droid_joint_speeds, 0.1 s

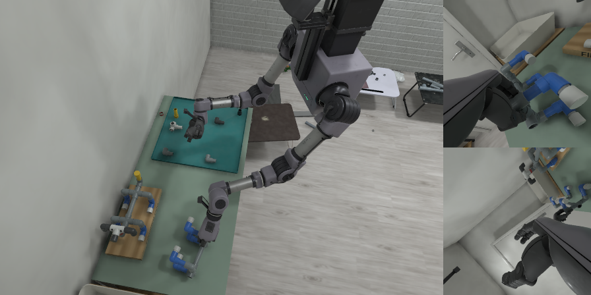R joints 20 -3 75 116 -69 68, 564 -5 406, -1 44 90, 51 77 -38, 73, tips 15 3 124, 24 90 125, 5 91 125, -11 40 66, -27 38 60. L joints 25 6 61 -26 -64 60, 595 406 128, 2 -1 -100, -58 -81 0, 20, tips 14 -27 124, 22 -62 125, 5 -63 125, -12 -43 56, -28 -40 51. Torso joints 586. Base. Camera 657 827 1428, -16 -55 -82, -97 23 3

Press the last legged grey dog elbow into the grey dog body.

[0.00, 0.00, 0.00, 0.00, 0.00, 0.00, 0.24, 0.000, 0.000, 0.000, 0.000, 0.000, 0.000, 0.000, 0.000, 0.000, 0.000, 0.000, 0.000, 0.000, 0.000, 0.000, 0.00, 0.00, 0.00, 0.00, 0.00, 0.00, 0.79, 0.000, 0.000, 0.000, 0.000, 0.000, 0.000, 0.000, 0.000, 0.000, 0.000, 0.000, 0.000, 0.000, 0.000, 0.000, 0.000, 0.000, 0.000, 0.00]
